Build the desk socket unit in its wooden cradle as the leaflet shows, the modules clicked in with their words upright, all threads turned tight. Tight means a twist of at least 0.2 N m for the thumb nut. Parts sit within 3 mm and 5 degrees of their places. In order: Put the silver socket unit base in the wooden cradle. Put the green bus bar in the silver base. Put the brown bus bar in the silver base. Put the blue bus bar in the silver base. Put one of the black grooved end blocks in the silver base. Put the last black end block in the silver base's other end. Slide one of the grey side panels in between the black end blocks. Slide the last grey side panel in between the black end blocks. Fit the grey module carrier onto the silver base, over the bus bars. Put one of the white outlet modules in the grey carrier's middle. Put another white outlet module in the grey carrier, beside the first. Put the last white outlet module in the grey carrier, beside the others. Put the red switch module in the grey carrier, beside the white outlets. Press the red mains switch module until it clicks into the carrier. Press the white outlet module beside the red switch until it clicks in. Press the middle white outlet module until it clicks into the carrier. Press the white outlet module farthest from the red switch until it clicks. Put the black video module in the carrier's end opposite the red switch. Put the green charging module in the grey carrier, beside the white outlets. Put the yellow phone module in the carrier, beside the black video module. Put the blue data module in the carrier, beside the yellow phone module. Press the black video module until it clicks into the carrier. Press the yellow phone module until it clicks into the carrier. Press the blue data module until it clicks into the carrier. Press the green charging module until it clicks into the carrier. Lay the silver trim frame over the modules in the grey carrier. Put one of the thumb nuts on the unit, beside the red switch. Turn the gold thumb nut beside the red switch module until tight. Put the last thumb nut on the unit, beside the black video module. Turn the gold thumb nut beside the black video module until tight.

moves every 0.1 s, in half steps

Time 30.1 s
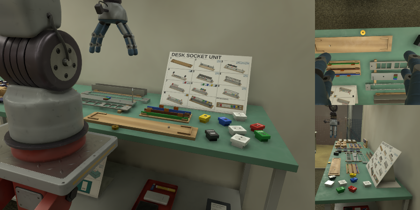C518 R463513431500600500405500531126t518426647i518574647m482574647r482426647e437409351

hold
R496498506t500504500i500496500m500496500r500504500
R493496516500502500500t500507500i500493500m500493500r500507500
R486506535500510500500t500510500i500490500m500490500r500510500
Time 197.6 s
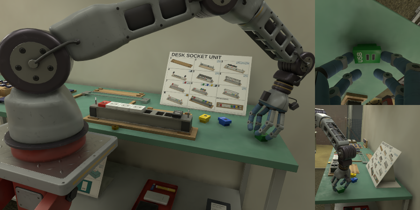C518 R593574410468595495514500401047t518468647i518531647m482519647r482480647e532474388

Rm500494500r500506500
Rm500494500r500506500
Rm500494500r500506500
Rm500494500r500506500
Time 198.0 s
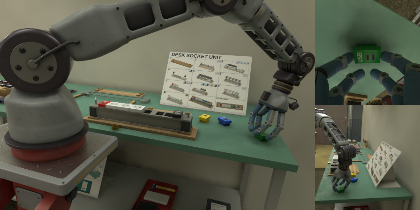C518 R593574410468595495514500401047t518468647i518531647m482512647r482488647e532474388

Rm500494500r500506500
Rm500494500r500506500
Rt500504499i500494499m500495498r500505498
Rt500512497i500483495m500486492r500514492
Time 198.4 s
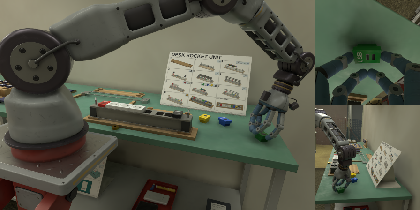C518 R593574410468595495514500401046t518469647i518531647m482506647r482493647e532474388

Rt500519494i500474491m500478486r500522486
Rt500520494i500473491m500477486r500523486
Rt500520494i500473491m500477486r500523486
hold
R500490500r500523487
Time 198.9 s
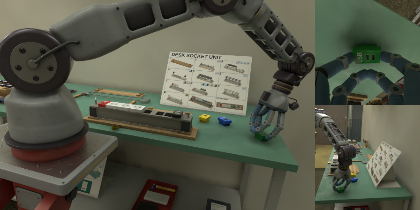C518 R593574410468595495514500401042t518471646i518529646m482505645r482495645e532474388

R500476500
R500454500500502500500
R498434500500504500500
R484418503500508500500
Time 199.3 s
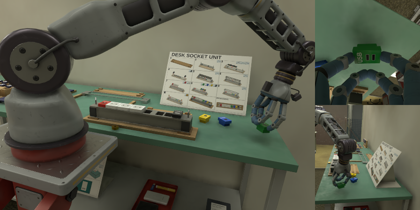C518 R593564410468595496512500401042t518471646i518529646m482505645r482495645e530469387

R462406506500510502500
R433416514500514500500
R405442519500514500500
R385470523500516500500
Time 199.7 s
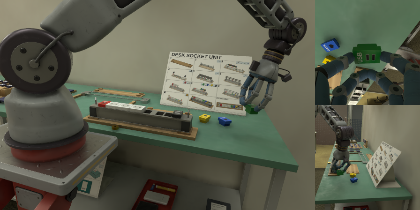C518 R577549413468595499503500400042t518471646i518529646m482505645r482495645e519452386

R377486523500516502500
R375492523500516502500
R375496523500516500500
R375496523500516500500
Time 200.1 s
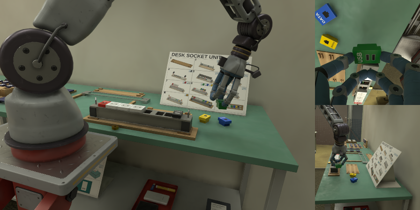C518 R552548418468595503491500400042t518471646i518529646m482505645r482495645e504436386

R373496523500516502500
R375496523500514502500
R375496523500514500500
R375498525500516500500
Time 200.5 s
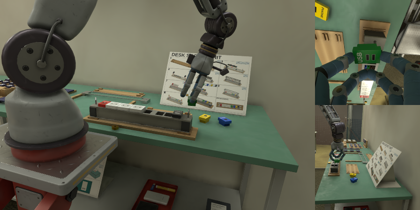C518 R527547423469595506481500402042t518471646i518529646m482505645r482495645e488425385

R375496525500516502500
R377498523502514502500
R381500523502512500500
R393510520500508500500
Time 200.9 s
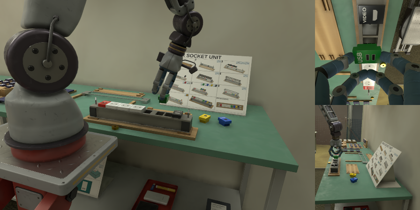C518 R502548427470595509471500404042t518471646i518529646m482505645r482495645e473418384

R411522517500506502500
R439532512
R466534506
R486528503
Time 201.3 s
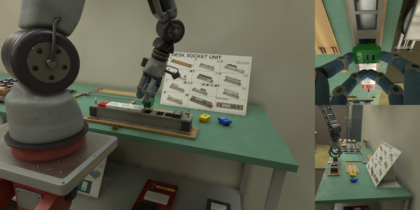C518 R491554429469595510470500405042t518471646i518529646m482505645r482495645e470417386

hold
hold
hold
hold
R502508500
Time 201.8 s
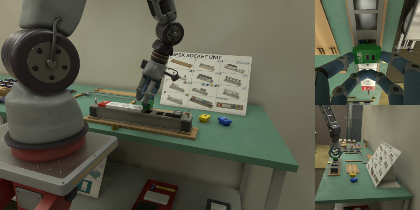C518 R491555429469594510470500405042t518471646i518529646m482505645r482495645e471418387

R502518500
R500522500
R500520500
R500518500
